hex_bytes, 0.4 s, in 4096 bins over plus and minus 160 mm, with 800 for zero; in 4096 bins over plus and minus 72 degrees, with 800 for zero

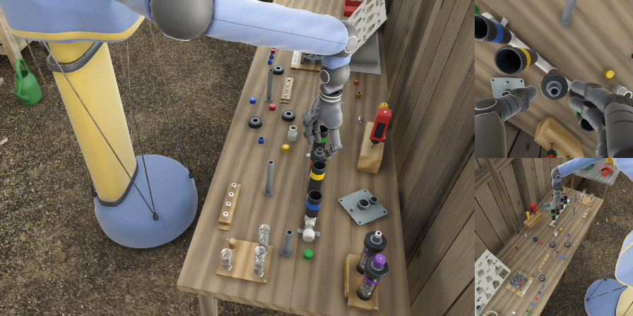R 260 847 915, 1 100 0, -41 0 91, 54, tips 0 -39 177, 15 37 178, -15 37 178. Base. Camera 1019, 0 70 71, 100 0 0

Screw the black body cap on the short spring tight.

7FC80E8AD7FE8023A6A4C800800800800800800800800800800800800
